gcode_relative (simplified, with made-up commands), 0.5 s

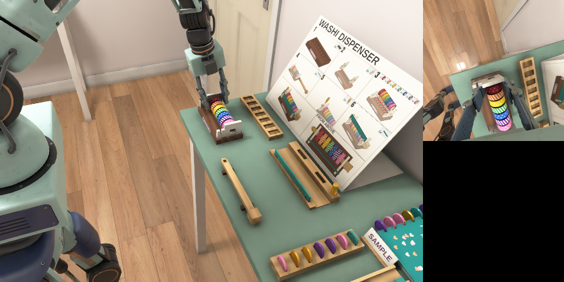R 519 312 50, 20 0 -98, 98 -1 20, 48. Base. Camera 212 -503 672, 25 70 -67, 94 -34 0

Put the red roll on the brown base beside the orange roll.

G91 G1 X-5.4 Y-11.4 Z41.3 A2.1 B0.5 C0.4 S45.3
